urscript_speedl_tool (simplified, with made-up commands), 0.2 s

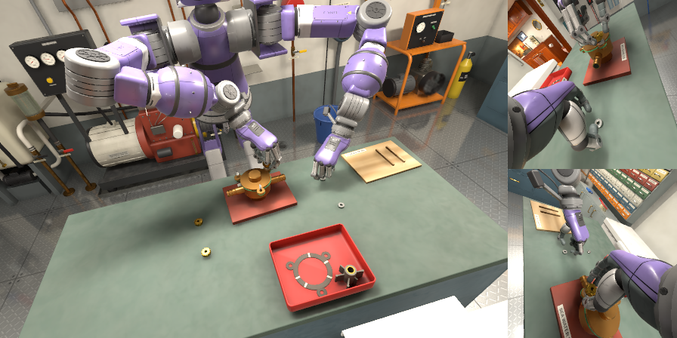R -21 493 587, -1 100 0, 84 1 -54, 29, tips 15 25 124, 24 69 126, 7 69 125, -10 40 66. L 155 583 603, 0 100 0, 69 0 72, 16, tips 17 -26 106, 17 -68 108, 6 -44 74, -10 -40 66. Base. Camera 607, -8 66 75, 99 12 0

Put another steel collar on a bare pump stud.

right: speedl(in_tool([-0.001, -0.003, -0.004, -0.04, -0.02, -0.78]), a=5)
right: rq_move(176)
right: set_thumb([0.000, 0.000, 0.000])
right: set_index([0.000, 0.000, 0.000])
right: set_middle([0.000, 0.000, 0.000])
right: set_ring([0.000, 0.000, 0.000])
left: speedl(in_tool([0.000, 0.000, 0.000, 0.00, 0.00, 0.00]), a=5)
left: rq_move(213)
left: set_thumb([0.000, 0.000, 0.000])
left: set_index([0.000, 0.000, 0.000])
left: set_middle([0.000, 0.000, 0.000])
left: set_ring([0.000, 0.000, 0.000])
set_base([0.000, 0.000, 0.00])
